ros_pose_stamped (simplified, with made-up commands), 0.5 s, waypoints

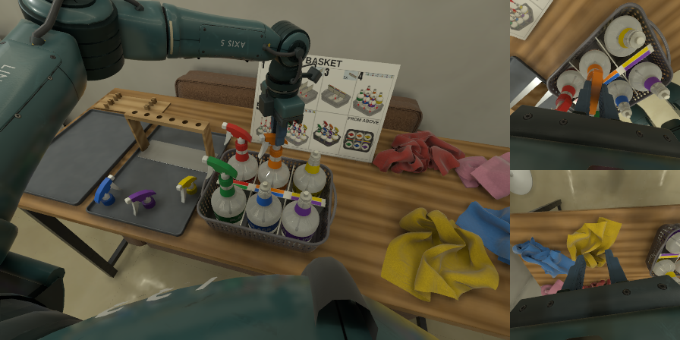R 329 -330 1056, 16 3 -99, -19 98 0, 34. L 542 82 1007, -1 1 -100, -81 -59 0, 14. Base. Head 15 48. Camera 103 20 1378, 65 17 -74, 26 -97 0
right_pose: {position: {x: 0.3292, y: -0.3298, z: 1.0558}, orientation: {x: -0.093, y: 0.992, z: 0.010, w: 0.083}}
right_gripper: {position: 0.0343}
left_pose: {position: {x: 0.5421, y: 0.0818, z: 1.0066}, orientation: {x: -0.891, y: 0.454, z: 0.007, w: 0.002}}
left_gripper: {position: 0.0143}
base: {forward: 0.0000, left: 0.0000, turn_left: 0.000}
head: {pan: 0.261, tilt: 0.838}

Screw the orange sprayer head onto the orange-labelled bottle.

right_pose: {position: {x: 0.3310, y: -0.3299, z: 1.0551}, orientation: {x: -0.092, y: 0.992, z: 0.010, w: 0.082}}
left_pose: {position: {x: 0.5403, y: 0.0817, z: 0.9926}, orientation: {x: -0.529, y: 0.849, z: 0.009, w: -0.002}}
left_gripper: {position: 0.0003}
base: {forward: 0.0000, left: 0.0002, turn_left: 0.000}
